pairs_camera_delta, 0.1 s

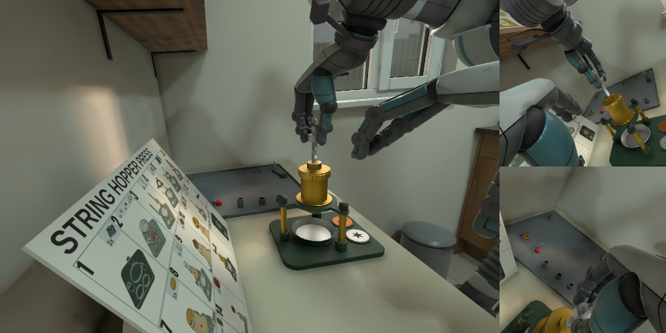R 136 -67 468, 7 95 30, -32 -27 91, 18, tips 22 38 153, 34 76 154, 9 78 154. L 205 14 268, -20 76 61, 57 60 -56, 119, tips 21 14 152, 30 -130 154, 6 -130 154. Base. Camera 344, -7 -95 -30

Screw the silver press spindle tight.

R: rotation rx=-0.1 ry=-1.0 rz=-0.3 grip=-14 thumb thumb_x=-1 thumb_y=+0 thumb_z=+0 index index_x=+1 index_y=+0 index_z=+0 middle middle_x=+0 middle_y=+0 middle_z=+1 | L: position x=+0 y=+0 z=+0 thumb thumb_x=+0 thumb_y=+0 thumb_z=+0 index index_x=+0 index_y=+0 index_z=+0 middle middle_x=+0 middle_y=+0 middle_z=+0 | base forward=+0 left=+0 turn_left=+0.0
